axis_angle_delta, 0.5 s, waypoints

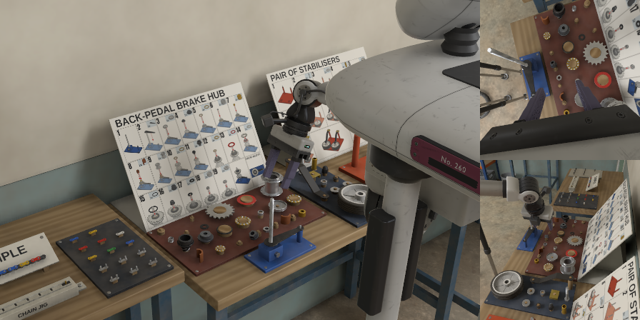R 708 -78 137, -2 42 -91, 100 5 0, 60. Camera -443 791 948, 74 -49 -47, -55 -84 1

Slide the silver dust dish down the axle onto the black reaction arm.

position: 5.3 -4.7 -9.6; rotation: 0.01 -0.06 -1.00 2.3
